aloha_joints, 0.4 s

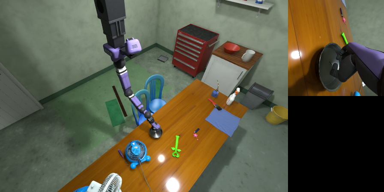R joints 2 8 72 -6 -37 -38, 535 1 798, 22 -34 -91, 84 55 0, 2, tips 18 33 104, 18 63 104, 6 37 87, -9 31 78, -18 32 70. Torso joints 409. Base. Camera 963 -572 2238, -48 44 -76, 68 73 0
[0.028, 0.134, 1.252, -0.096, -0.637, -0.665, 0.02, 0.018, 0.033, 0.104, 0.018, 0.063, 0.104, 0.006, 0.037, 0.087, -0.009, 0.031, 0.078, -0.018, 0.032, 0.070, 0.409, 0.000, 0.000, 0.000]

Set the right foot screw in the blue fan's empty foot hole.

[0.019, 0.133, 1.241, -0.078, -0.617, -0.679, 0.02, 0.018, 0.034, 0.104, 0.018, 0.063, 0.104, 0.006, 0.036, 0.087, -0.009, 0.031, 0.078, -0.018, 0.032, 0.070, 0.409, 0.000, 0.000, 0.000]
